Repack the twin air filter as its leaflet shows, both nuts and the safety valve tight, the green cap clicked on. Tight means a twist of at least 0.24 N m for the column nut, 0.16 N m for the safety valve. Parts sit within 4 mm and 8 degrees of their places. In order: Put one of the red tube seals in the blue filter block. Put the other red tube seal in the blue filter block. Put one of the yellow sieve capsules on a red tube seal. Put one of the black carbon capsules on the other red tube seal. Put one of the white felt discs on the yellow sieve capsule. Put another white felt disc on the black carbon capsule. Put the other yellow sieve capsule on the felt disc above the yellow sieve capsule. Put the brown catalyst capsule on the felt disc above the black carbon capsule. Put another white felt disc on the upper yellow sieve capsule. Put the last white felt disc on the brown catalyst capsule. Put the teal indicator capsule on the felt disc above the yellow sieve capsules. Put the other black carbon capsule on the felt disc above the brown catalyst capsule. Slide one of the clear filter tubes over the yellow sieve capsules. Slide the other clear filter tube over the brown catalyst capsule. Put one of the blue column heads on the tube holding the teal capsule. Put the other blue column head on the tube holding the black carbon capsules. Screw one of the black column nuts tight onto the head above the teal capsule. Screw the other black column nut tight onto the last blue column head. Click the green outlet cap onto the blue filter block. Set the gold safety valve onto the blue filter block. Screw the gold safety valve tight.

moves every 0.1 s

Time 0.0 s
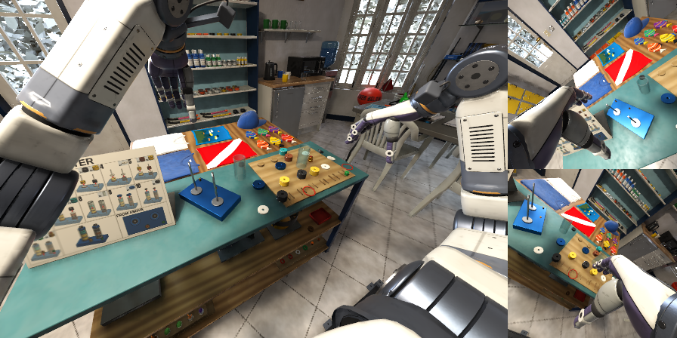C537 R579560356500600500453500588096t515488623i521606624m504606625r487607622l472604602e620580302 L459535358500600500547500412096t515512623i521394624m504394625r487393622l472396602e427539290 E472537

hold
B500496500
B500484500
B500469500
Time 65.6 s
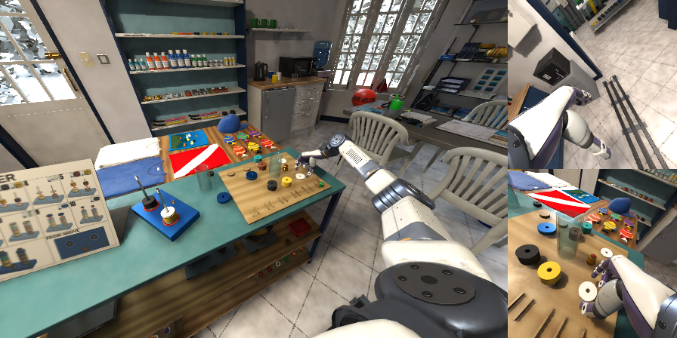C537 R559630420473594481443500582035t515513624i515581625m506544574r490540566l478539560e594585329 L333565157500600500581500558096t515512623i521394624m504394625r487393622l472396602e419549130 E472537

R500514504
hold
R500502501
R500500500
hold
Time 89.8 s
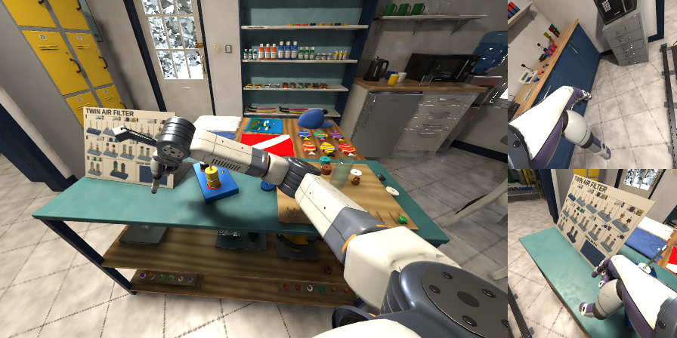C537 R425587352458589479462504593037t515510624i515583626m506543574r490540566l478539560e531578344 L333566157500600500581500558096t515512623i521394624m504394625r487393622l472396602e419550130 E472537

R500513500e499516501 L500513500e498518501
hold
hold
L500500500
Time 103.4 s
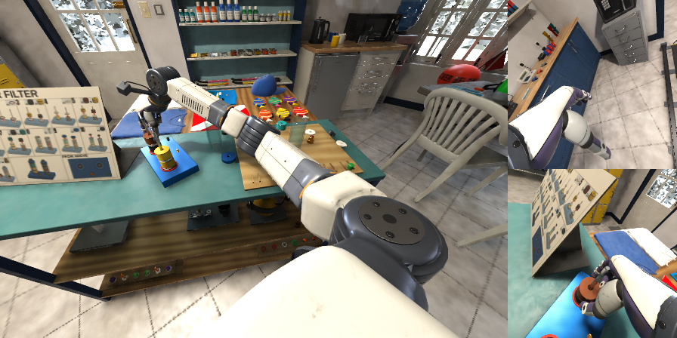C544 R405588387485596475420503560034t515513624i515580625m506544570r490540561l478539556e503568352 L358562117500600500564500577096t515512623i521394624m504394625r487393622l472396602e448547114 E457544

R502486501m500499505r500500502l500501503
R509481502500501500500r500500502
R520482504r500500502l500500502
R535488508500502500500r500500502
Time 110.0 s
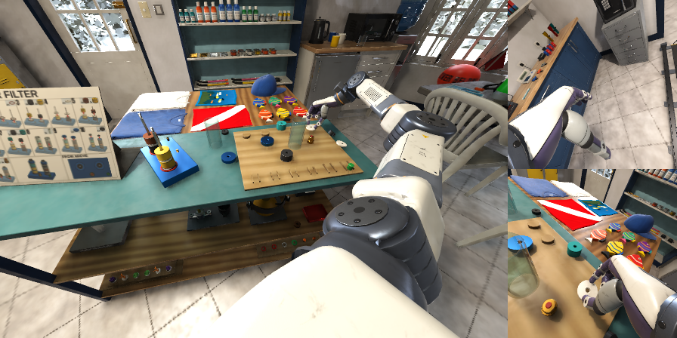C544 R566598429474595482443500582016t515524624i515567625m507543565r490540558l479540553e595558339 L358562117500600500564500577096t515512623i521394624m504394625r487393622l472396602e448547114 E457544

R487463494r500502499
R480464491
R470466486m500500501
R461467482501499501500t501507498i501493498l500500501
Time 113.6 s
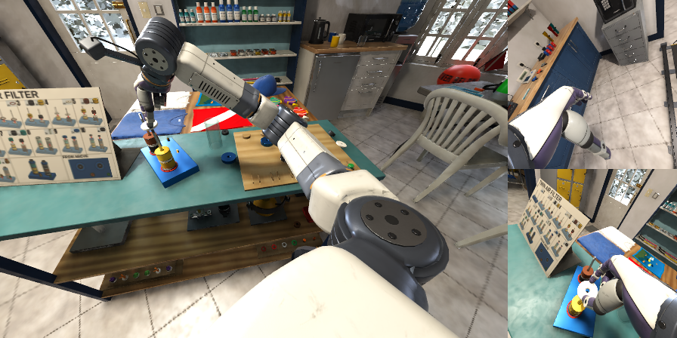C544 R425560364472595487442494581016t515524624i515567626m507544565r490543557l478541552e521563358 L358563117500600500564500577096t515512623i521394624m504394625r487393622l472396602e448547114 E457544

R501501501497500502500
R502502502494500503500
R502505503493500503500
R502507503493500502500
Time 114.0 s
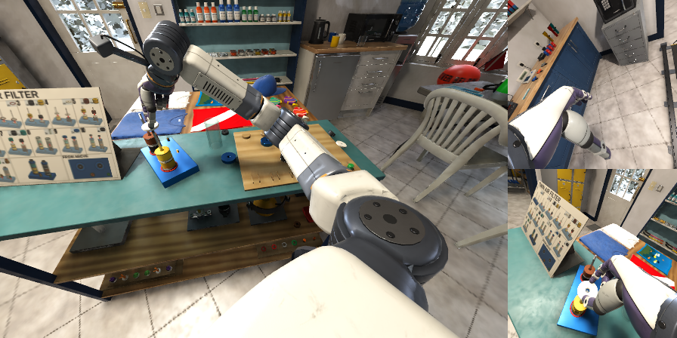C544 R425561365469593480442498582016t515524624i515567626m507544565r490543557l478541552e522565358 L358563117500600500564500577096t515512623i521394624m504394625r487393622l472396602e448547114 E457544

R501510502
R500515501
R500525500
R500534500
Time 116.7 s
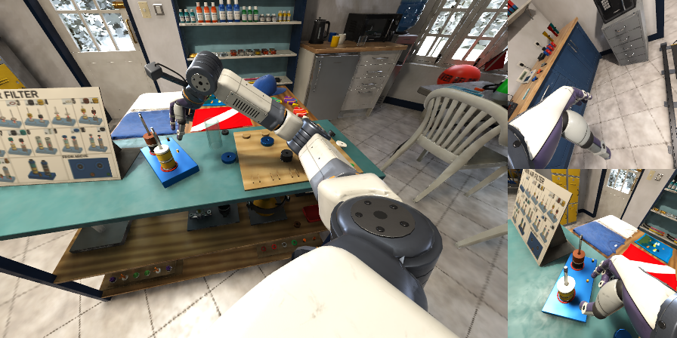C544 R441573372467592478444500583034t515513624i515581626m506544575r490540566l479539559e542573359 L358563117500600500564500577096t515512623i521394624m504394625r487393622l472396602e448547114 E457544

R557487512499505501500
R557486511499505501500
R557487510499505501500
R557487510499505501500
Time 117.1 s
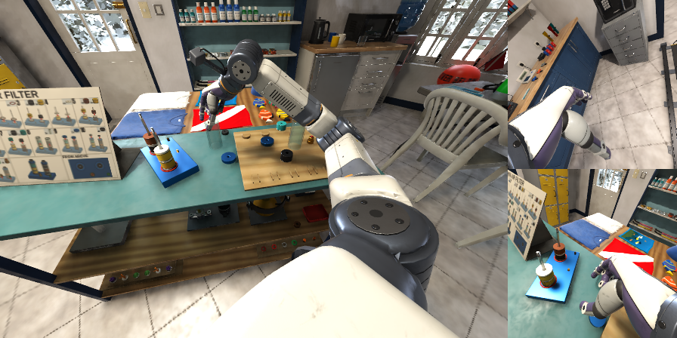C544 R464568377463591480451499587034t515513624i515581626m506544575r490540566l479539559e563570355 L358563117500600500564500577096t515512623i521394624m504394625r487393622l472396602e448547114 E457544

R558486511499505501500
R557486511499504501500
R557487511499504501500
R558489511499505501500
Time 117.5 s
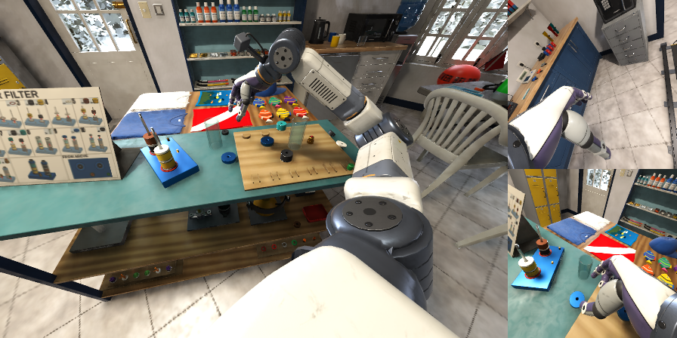C544 R488562381460590481456500590034t515513624i515581626m506544575r490540566l479539559e586562345 L358563117500600500564500577096t515512623i521394624m504394625r487393622l472396602e448547114 E457544

R558492511499505501500
R559495511499505502500e549453448
R559500511499506502500
R559504511499506502500
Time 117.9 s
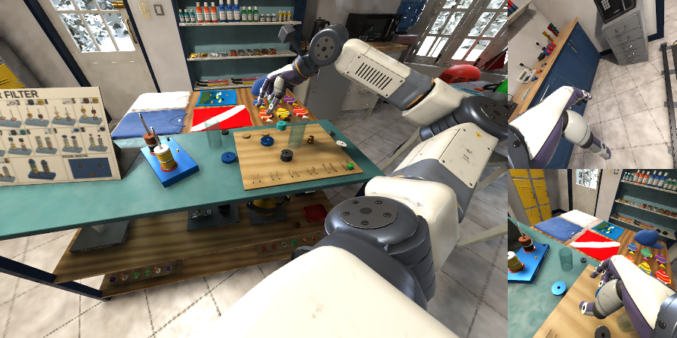C544 R509560385458589483462500593034t515513624i515581626m506544575r490540566l479539559e606545326 L358563117500600500564500577096t515512623i521394624m504394625r487393622l472396602e448547114 E457544

R558509511499505501500
R557514511499505501500
R555519511499505501500
R555522511499505501500
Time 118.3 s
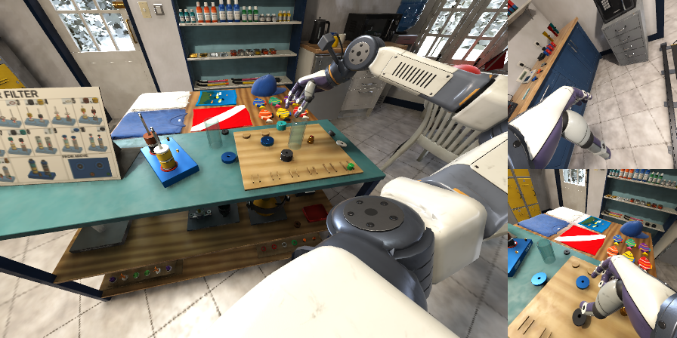C544 R535565391454588485470500595034t515513624i515581626m506544575r490540566l479539559e614538309 L358563117500600500564500577096t515512623i521394624m504394625r487393622l472396602e448547114 E457544

R553524510500505501500
R553526509500505501500
R552527509499505501500
R552527510499505501500
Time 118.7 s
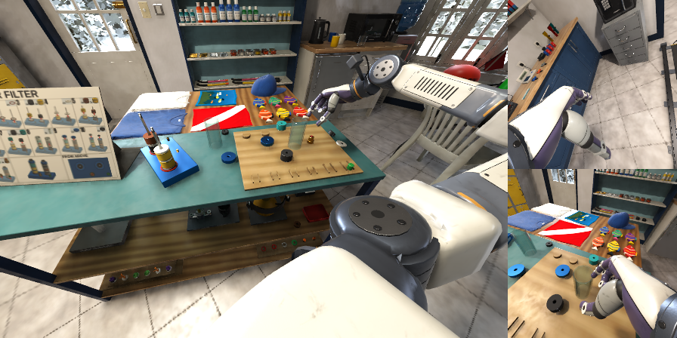C544 R557575395451586488477500597034t515513624i515581626m506544575r490540566l479539559e617540301 L358563117500600500564500577096t515512623i521394624m504394625r487393622l472396602e448547114 E457544

R552527510499505501500
R553527510499505501500
R553526509499505501500
R552526509500505501500
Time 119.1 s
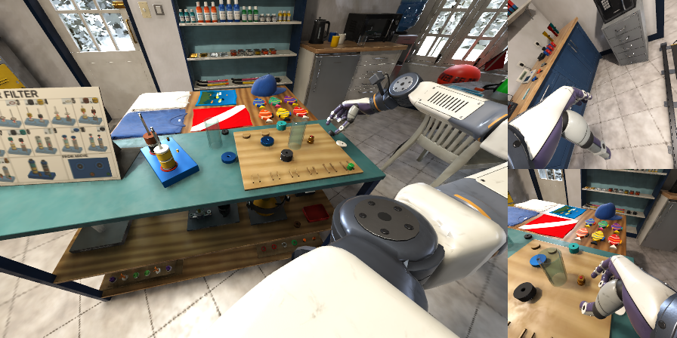C544 R578586399448585490484502599034t515513624i515581626m506544575r490540566l479539559e619545299 L358563117500600500564500577096t515512623i521394624m504394625r487393622l472396602e448547114 E457544

R551526510500505501500
R545523509499505501500
R534517507
R521511504500502500500
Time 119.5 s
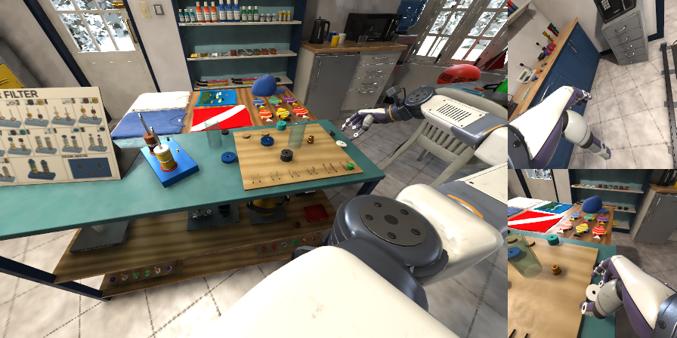C544 R595595402446584493490502599034t515513624i515581626m506544575r490540566l479539559e619551301 L358562117500600500564500577096t515512623i521394624m504394625r487393622l472396602e448547114 E457544

hold
hold
R500499500
hold
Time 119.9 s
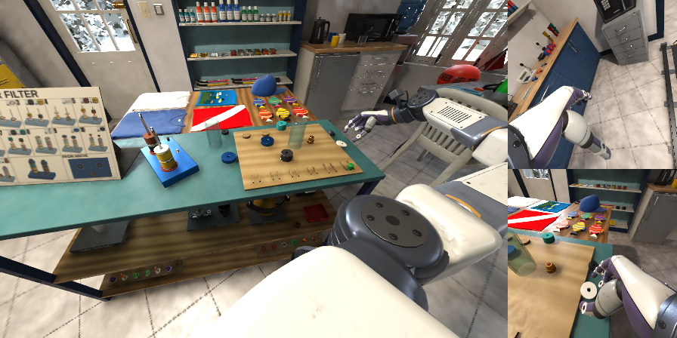C544 R599597403446584494491502600034t515513624i515581626m506544575r490540566l479539559e619552301 L358563117500600500564500577096t515512623i521394624m504394625r487393622l472396602e448547114 E457544

R500501501
R499508505
R497516509
R496522510
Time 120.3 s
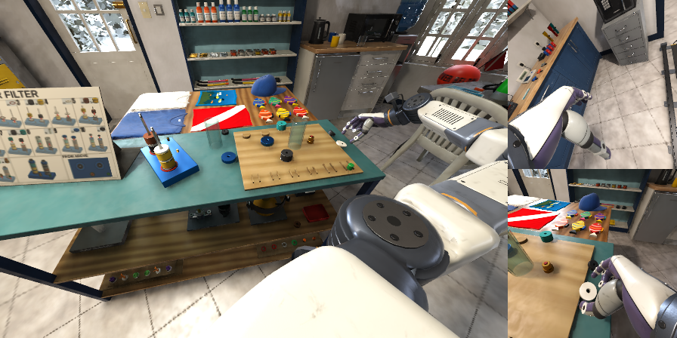C544 R598601405446584494491502600034t515513624i515581626m506544575r490540566l479539559e618553303 L358563117500600500564500577096t515512623i521394624m504394625r487393622l472396602e448547114 E457544

R497522509
R498518506
R499513503
R500507501
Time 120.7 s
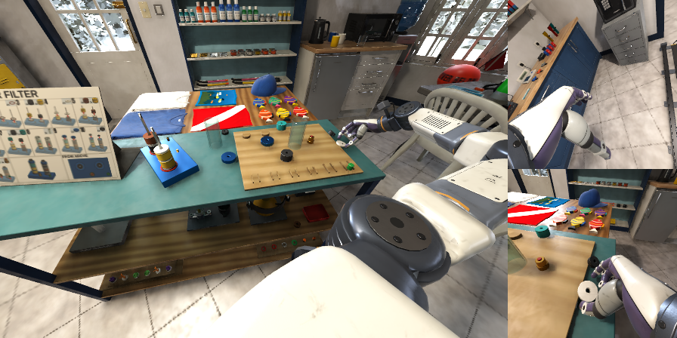C544 R597608407446584493491502600034t515513624i515581626m506544575r490540566l479539559e617555307 L358562117500600500564500577096t515512623i521394624m504394625r487393622l472396602e448547114 E457544

R500503501
hold
hold
hold
Rt500512500i500488500
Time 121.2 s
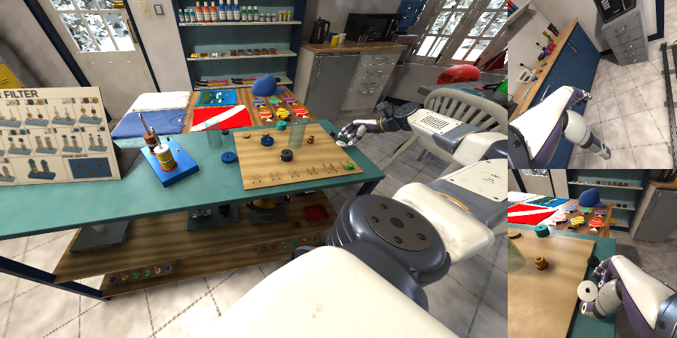C544 R597608408446584494491502600033t515513624i515580626m506544575r490540566l479539559e617556307 L358563117500600500564500577096t515512623i521394624m504394625r487393622l472396602e448547114 E457544

hold
Rt500511500i500487500
Rt500510500i500497500
Rt500501500i500496499m500500499
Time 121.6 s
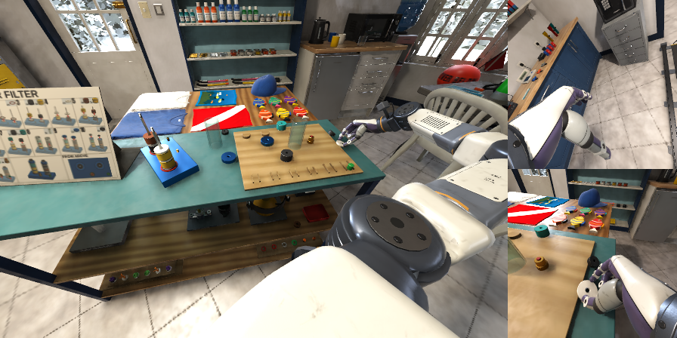C544 R598608408446584494491502600016t515525625i515570626m506543574r490540566l479539559e617555307 L358563117500600500564500577096t515512623i521394624m504394625r487393622l472396602e448547114 E457544

Rt500504499i501493498m500500497r500500498l500501498
Rt500504498i501492498r500500497l501500497
Rt500506498i501493498m500500497l501500497
R500495500t500507498i501492498m500500497r500500497l501501498
R500485500t500505499i500494499m500500497r500500497l500500498
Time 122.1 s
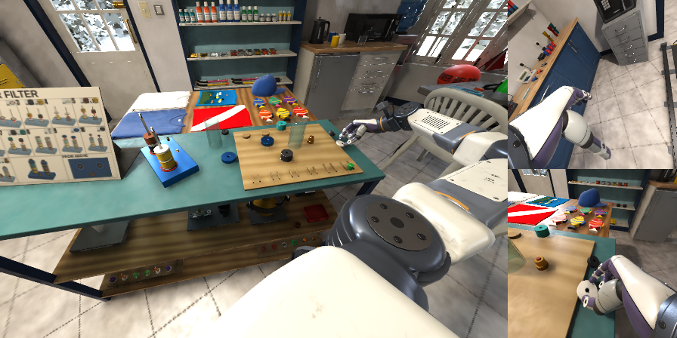C544 R598608408446584493491502600016t515524624i516567625m506544571r490540563l479539556e617555307 L358563117500600500564500577096t515512623i521394624m504394625r487393622l472396602e448547114 E457544

R498474499t500502499i500497499m500500497r500500497l500500498
R495467499m500500497r500500497l500500498
R489464499m500500497r500501498l500501498
R481464498m500501498
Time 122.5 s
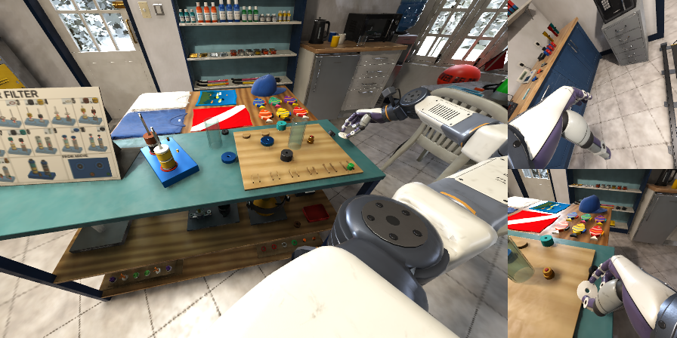C544 R595595407447584494491502600016t515523624i516566625m506544566r490541559l479540553e617552305 L358563117500600500564500577096t515512623i521394624m504394625r487393622l472396602e448547114 E457544

R470467497500499499500t500504499i500497499r499501499l500501499
R458470496501498498500t501506499i501495499m500501499r499501499l500501499
R451473495501498498500t501507499i501494499m500500498r500501498
R449475495500498498500t501508498i501492498l500501499
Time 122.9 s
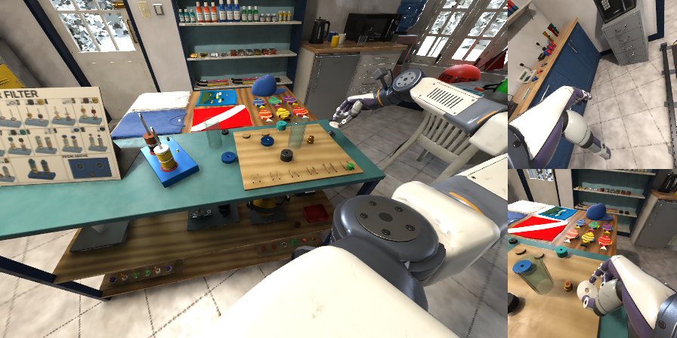C544 R580582406449586493489501599017t515524624i516567625m506545564r490542558l478541552e618546304 L358563117500600500564500577096t515512623i521394624m504394625r487393622l472396602e448547114 E457544

R449475495500498498500t501510498i501491497m500500499r500501498
R448476495501498498500t501511498i501489497
R448476495501498499500
R447475494500498499500
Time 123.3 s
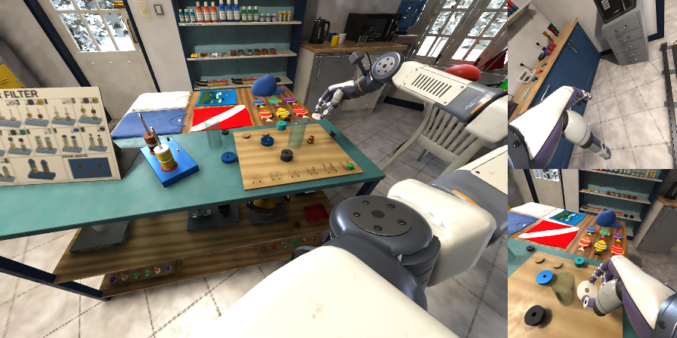C544 R559572403452587493487501599016t515524624i516566625m506545563r490543556l478542551e616541307 L358563117500600500564500577096t515512623i521394624m504394625r487393622l472396602e448547114 E457544

R447475495500498498500m500501499
R448476495501498498500
R449477495501498499500
R448476495500498499500
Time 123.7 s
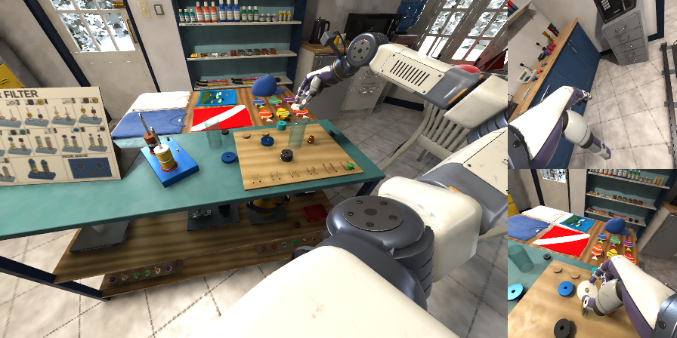C544 R538562401454589492484500599017t515524624i515566625m506546562r490543556l478542551e611540316 L358563117500600500564500577096t515512623i521394624m504394625r487393622l472396602e448547114 E457544

R447478495500498498500
R445481495500498498500
R445484495501498498500
R446487495501498498500t501513497i502487497e442554559
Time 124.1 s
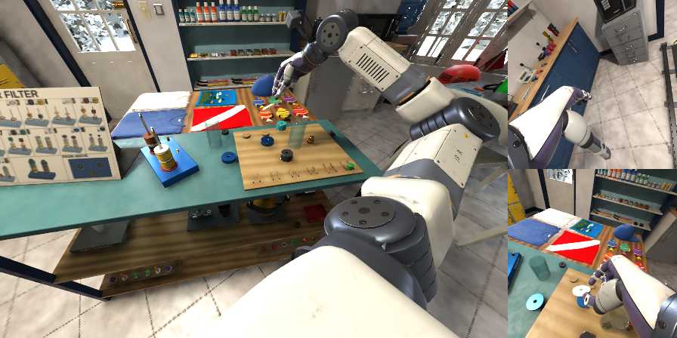C544 R516554399457590491481501598004t516532622i517558623m506545562r490543556l478542551e599551335 L358563117501600500564500577096t515512623i521394624m504394625r487393622l472396602e448547114 E457544

R444490495501498498500t500507499e432546554
R444492494500498498500t499496503i498506504m500498512r500498510l501497508e434527542
R462495495t499492503i498509504e457510524
Rt500500501i499500500m500499508r500499506l501499505e484502508
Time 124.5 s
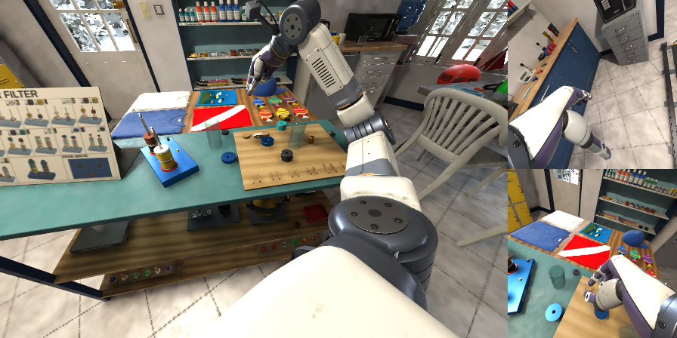C544 R496551397460591490479501598005t515532624i516561625m506543572r490540564l479539558e576565351 L359563117501600500564500577096t515512623i521394624m504394625r487393622l472396602e448547114 E457544

R500500500t500499500i500501500m500500502r500500502l500500502
Rm500500501
hold
hold
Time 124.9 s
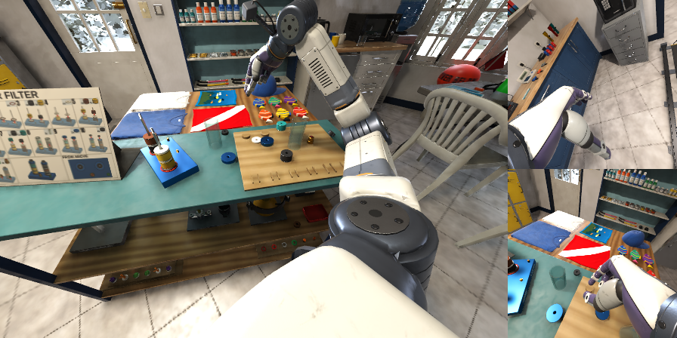C544 R495551397459591491479501598005t515532624i516561625m506543574r490540566l479539559e575565351 L358563117500600500564500577096t515512623i521394624m504394625r487393622l472396602e448547114 E457544

R501511502500502499500t499491500i499509500
R504524506500504499500t499481500i499519500
R506539510500505498500
R508549513501507497500t500490500
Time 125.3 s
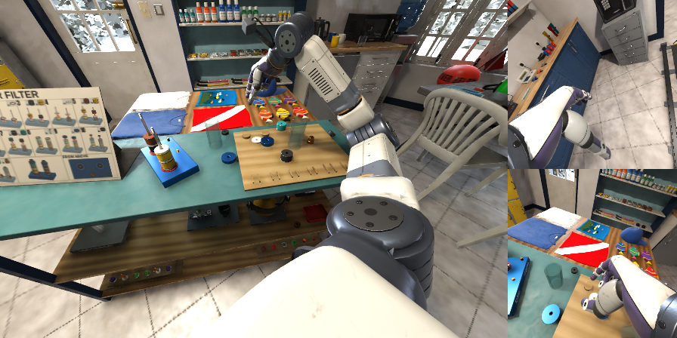C544 R496560399461592492483501599029t514516624i515578626m506543574r490540566l479539560e579566349 L358563117500600500564500577096t515512623i521394624m504394625r487393622l472396602e448547114 E457544

R508555514501508496500
R508554514501508497500
R508554513500508497500
R508553513500508497500
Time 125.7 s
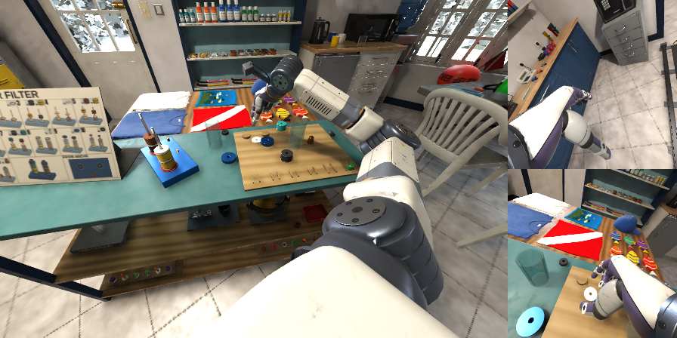C544 R499580404464593497493501600034t515513624i515580625m506543574r490540566l479539560e587567344 L358563117500600500564500577096t515512623i521394624m504394625r487393622l472396602e448547114 E457544

R506542511501506497500
R504530508501504498500
R502515504
R501505501500501499500
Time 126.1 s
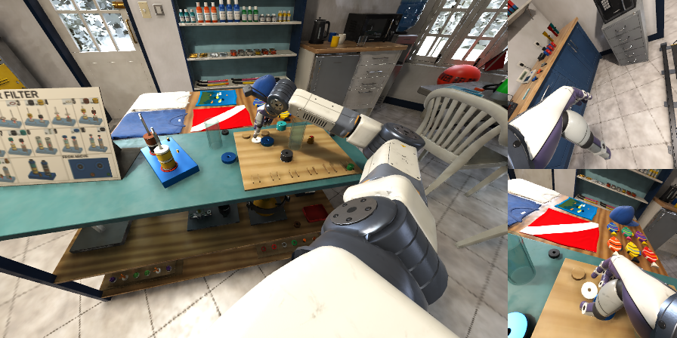C544 R502596408467594500501500600034t515513624i515580625m506543574r490540566l479539560e589568343 L358563117500600500564500577096t515512623i521394624m504394625r487393622l472396602e448547114 E457544

hold
hold
hold
R502508505
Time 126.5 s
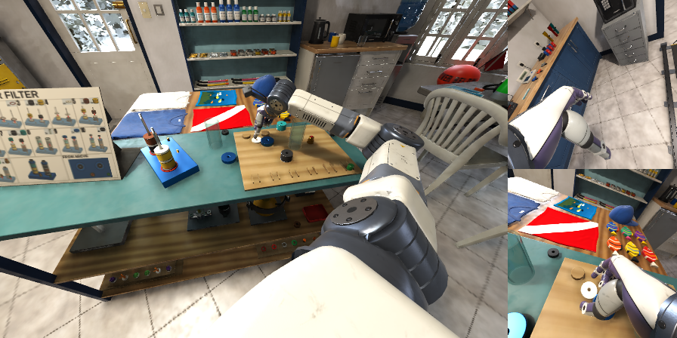C544 R502596408468595500501500600034t515513624i515580625m506543574r490540566l479539560e588568343 L358563117500600500564500577096t515512623i521394624m504394625r487393622l472396602e448547114 E457544

R504516509
R505522511500501501500
R504522510
R503519507
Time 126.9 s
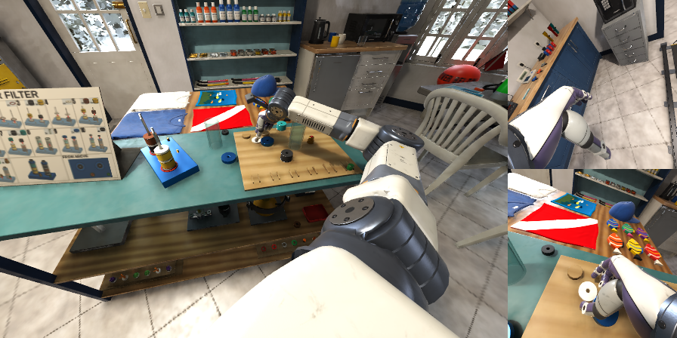C544 R503604412467594500502500600034t515513624i515580625m506543574r490540566l479539560e589569342 L358563117500600500564500577096t515512623i521394624m504394625r487393622l472396602e448547114 E457544

R502514503
R501507501
hold
hold
Rt500507500i500494500
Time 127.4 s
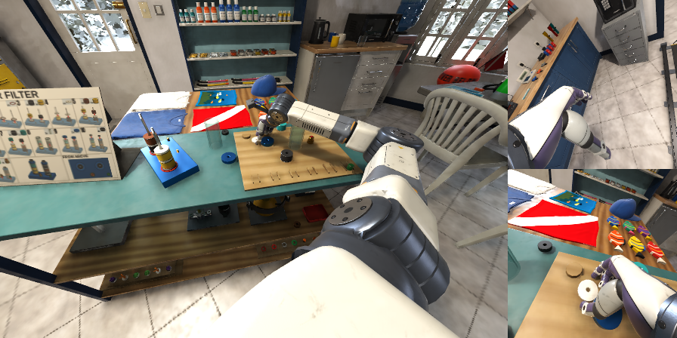C544 R504607413467594500502500600034t515513624i515580625m506543574r490540566l479539560e589570342 L358563117500600500564500577096t515512623i521394624m504394625r487393622l472396602e448547114 E457544

Rt500513500i500488500
Rt500512500i500488500
Rt500510500i500488500
Rt501501499i501497499
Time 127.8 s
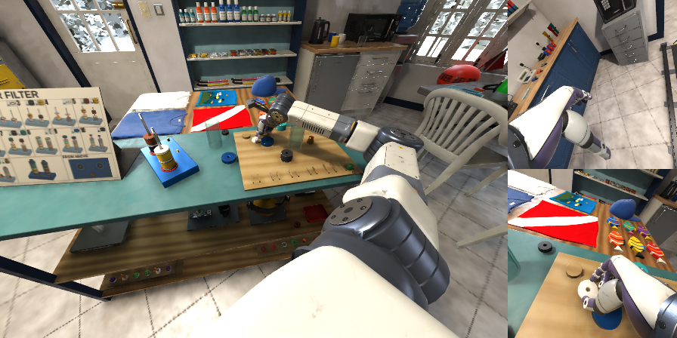C544 R504607413467594501502500600019t515523624i515571626m506543574r490540566l479539560e589570342 L358563117500600500564500577096t515512623i521394624m504394625r487393622l472396602e448547114 E457544

Rt501508498i502489497m500500498r500500498l500500498
Rt501509498i502489497m500500497r500500497l501500497
Rt501511498i501488497m500500497r500500497
Rt501512498i501487497m500500497r500500497l501501497
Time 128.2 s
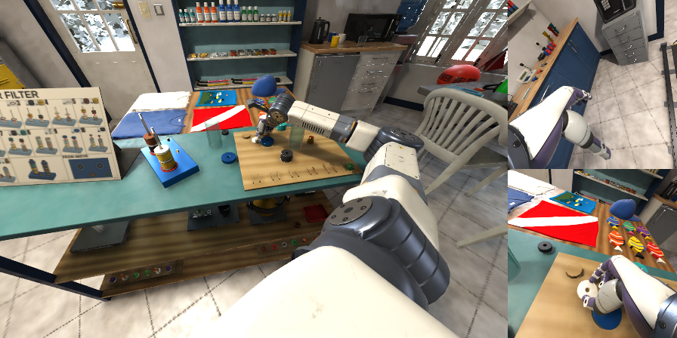C544 R504607413467594501502500600015t515525624i516567625m506543572r490540563l479539557e589570342 L358563117500600500564500577096t515512623i521394624m504394625r487393622l472396602e448547114 E457544

Rt500513497i501486497m500500497r500500497
R499500500t501515496i502485496m500500497r500500497l500500498
R497491500m500500497r500500497l500500498
R494480499t501513497i502487496m500500497l500500498
